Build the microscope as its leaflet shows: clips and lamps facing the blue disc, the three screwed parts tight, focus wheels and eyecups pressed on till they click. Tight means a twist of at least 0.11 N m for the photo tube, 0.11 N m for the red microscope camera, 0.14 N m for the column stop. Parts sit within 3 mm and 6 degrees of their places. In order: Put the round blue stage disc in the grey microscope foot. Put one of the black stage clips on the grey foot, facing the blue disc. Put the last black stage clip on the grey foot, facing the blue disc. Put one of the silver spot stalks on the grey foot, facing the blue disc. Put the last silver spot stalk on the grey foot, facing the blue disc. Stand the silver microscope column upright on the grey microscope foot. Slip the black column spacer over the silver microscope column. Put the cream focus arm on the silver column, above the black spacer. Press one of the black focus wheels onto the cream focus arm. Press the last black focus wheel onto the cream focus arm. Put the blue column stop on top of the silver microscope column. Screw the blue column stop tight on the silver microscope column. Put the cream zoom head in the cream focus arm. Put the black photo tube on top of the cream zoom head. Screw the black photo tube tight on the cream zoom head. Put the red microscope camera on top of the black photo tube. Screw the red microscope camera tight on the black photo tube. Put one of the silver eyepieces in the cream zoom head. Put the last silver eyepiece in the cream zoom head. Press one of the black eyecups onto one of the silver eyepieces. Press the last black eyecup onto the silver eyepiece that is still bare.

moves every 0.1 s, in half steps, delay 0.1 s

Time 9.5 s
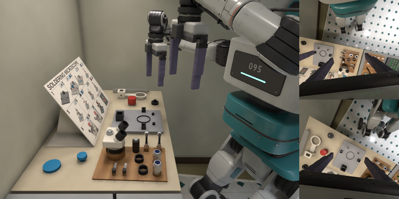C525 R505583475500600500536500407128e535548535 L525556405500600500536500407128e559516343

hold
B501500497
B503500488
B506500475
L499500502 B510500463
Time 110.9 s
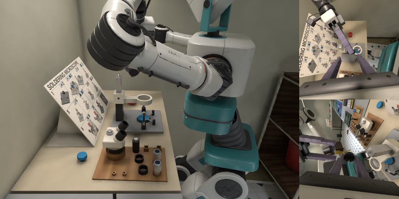C525 R483563453554540426491590542042e512539538 L482553446491591541598500520066e482517349

R496488489
hold
hold
hold
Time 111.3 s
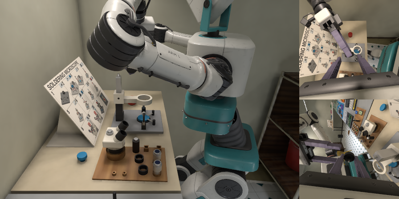C525 R482561451554539425492591542042e511539537 L482553446491591541598500520066e482517348

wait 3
L499516506
L498534514502500501500
L498540519
L497536516503500499500
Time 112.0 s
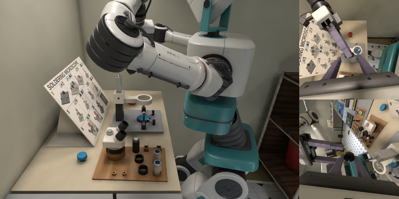C525 R482561451554539425492591542042e511539537 L481558448491591541598500520066e481519349

L499530513
R498500499 L498522510
L499512506
hold
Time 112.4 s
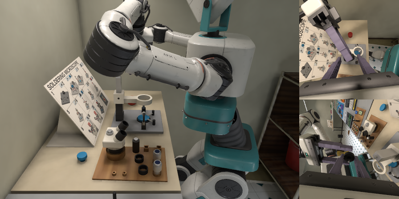C525 R482561451554539425492591542042e511539537 L481564451492590542598500520066e479521350

hold
L501500498500500500460
L500500500500500500460
L500498500500500500460
hold
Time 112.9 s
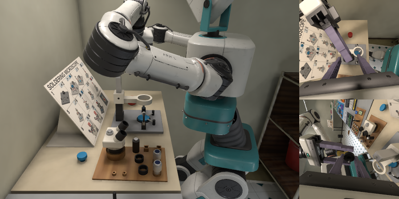C525 R482561451554539425492591542042e511539537 L481564451492590542598500520066e480521350

L500500500
L500500500500500500460
L500500500500500500490
L500500500500500500490
L500500500500500500490
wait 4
R500500500499500502515
R500500500499500502511
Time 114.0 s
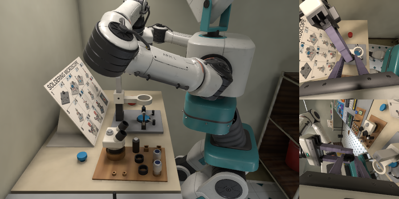C525 R482561451554539425492591542042e511539537 L481564451492590542598500520042e480521350

hold
hold
hold
L500500500
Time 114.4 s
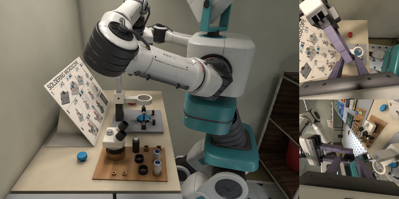C525 R482561451554539425491591541053e511539537 L481564451492590542598500520042e480521350

R492494512
R476484533
R475476554507500503500 L505510489
R487476571520500514500 L516524470497500501500e514508469
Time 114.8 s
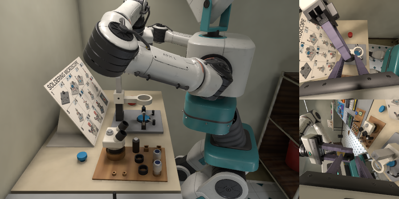C525 R478559456554540426491590542053e511537536 L481564451492590542598500520042e480522349

R511486576537500529500 L510550460489504499500e508514477
R538500571555500539500 L485582462474508499500e488518507
R554508565563500545500e577394547 L459600470464512496500e470518537
R561510559567500547500 L443594480461514497500e463512556
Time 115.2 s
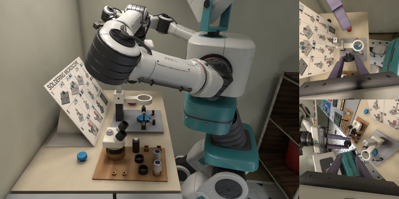C525 R483557472540573444472568568053e524518546 L480579443494595530599501516042e478525350

R559508554563500545500 L442584488463514498500
R552506549557498540500 L448574498468512498500
R545502545546498533500 L461560513477510498500
R540498541535500525500 L474540528485506500500
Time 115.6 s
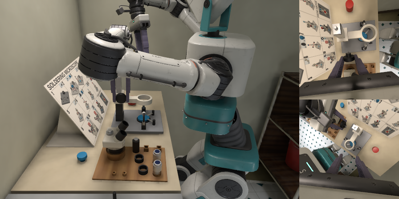C525 R495559484510598484457519588053e540501549 L468597441499600505600501505042e470529365

R535496534524500515500 L483522536493504501500
R526496525513500506500 L491510533
R516498514 L496504522
L499500511
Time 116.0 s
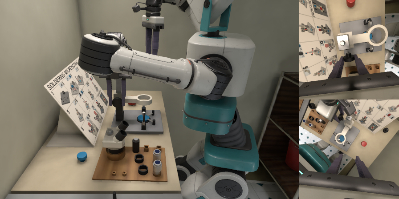C525 R502558490499600500457500590053e547498551 L465601448499600500600501502042e468529374

hold
hold
hold
hold
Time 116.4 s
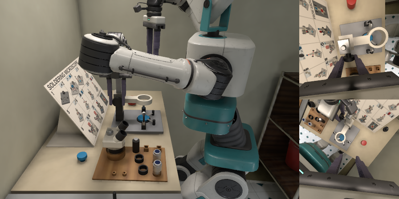C525 R502558491500600499457501590053e547498551 L465601449499600500600501502042e468529374

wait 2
L501500503
L501500507
L502500510
L501500512
L501500512
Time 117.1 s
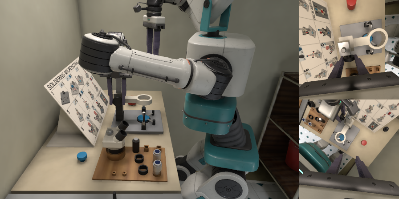C525 R502558491500600499457501590053e547498551 L466601450499600500600501503042e467529376

L499500511
L499500511
L499500511
hold
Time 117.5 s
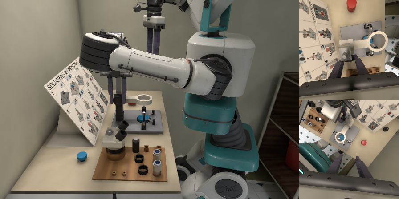C525 R502558491500600499457501590053e546498551 L466601453499600500600501503042e467529378

hold
L500500500500500500500
hold
hold
hold
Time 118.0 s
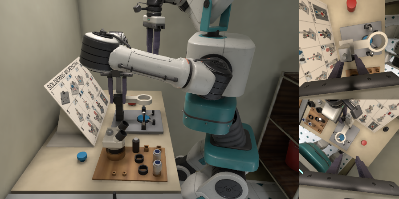C525 R502558491500600499457501590053e547498551 L466601453499600499600501502042e467529378

L499500502500500500514
L499500502500500500511
hold
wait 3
R480512515499500502508 L501470503
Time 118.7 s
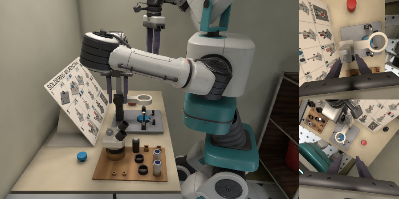C525 R502558491500600499457501590053e547498551 L465601453499600499600501502053e467529379

R453528533 L502440501
R427538552498500504500 L501436483
R407542562498502510500 L500452458
R395542568496502514500e486536520 L499488436
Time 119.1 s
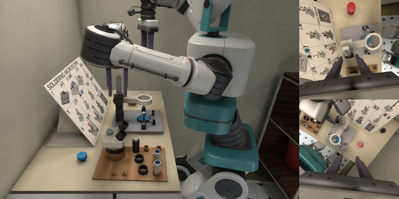C525 R490564499498600498457501590061e543506555 L466590450499600500600501502053e469524374

R393542574495502515500e487536518 L501522423501500498500
R393542574494504517500e483540517 L503532427
R392544571494504517500e480540510 L501526441
R394548570494504517500e477540507 L502516457
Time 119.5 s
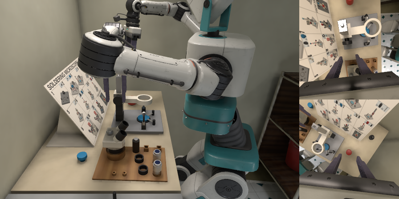C525 R467574515488599494459501591061e539514558 L466593435499600501600500502053e473529358

R397554569496504518500 L501510470
R401564566496504518500 L500504485
R405574562494502517500
R416586551494502517500
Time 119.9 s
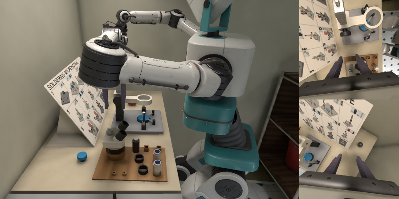C525 R445587530476597490461500592061e532525558 L466595429500600500600500502053e474530355

R428592541494504517500
R443590528496504514500
R456586519498502510500
R467574509
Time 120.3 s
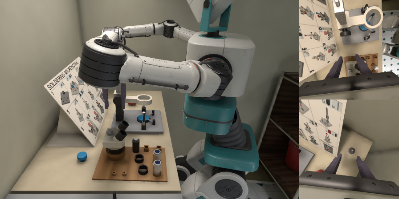C525 R431607539468594487463500593061e526539557 L466595430500600500600500502053e474530355

R475562502500500504500
R479546497
R486532498
R493516497
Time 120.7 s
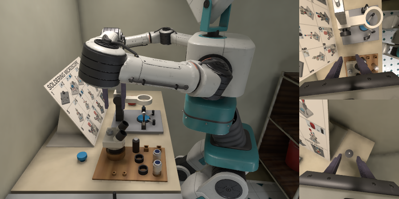C525 R426620539466593486463500593061e522545554 L466595430500600500600500502053e474530355

hold
hold
hold
hold
hold
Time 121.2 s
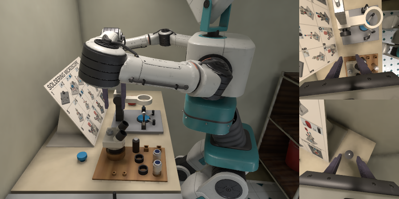C525 R425621539465593487463500593061e522546554 L466595430500600500600500502053e474530355

hold
R492518498
R486536496
R486542493499502502500
R485538495499502502500
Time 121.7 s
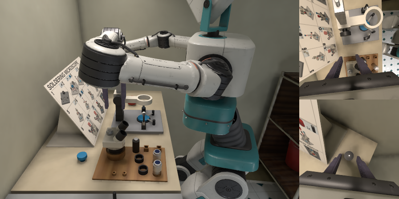C525 R423628538465593486464500593061e520550551 L466595430500600500600500502053e474530355

R486530496
R493522497
R496512498
hold
